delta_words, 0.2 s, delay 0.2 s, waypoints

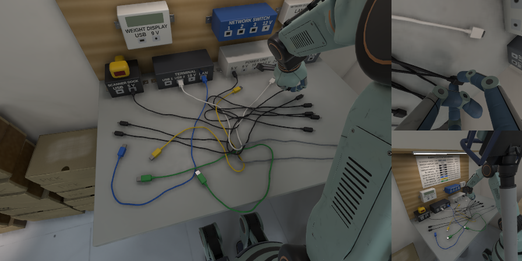R 335 470 503, 44 85 28, 72 -52 45, 19, tips 0 28 102, 12 2 145, -11 0 144. Base. Head -15 56. Camera 1371, 0 83 56, 100 0 0

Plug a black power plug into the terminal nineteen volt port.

R left 19 up 7 near 8 tipnear 1 ccw 5 tipleft 1 close 14t500500500i483496491m519498489 B499500500 E501499
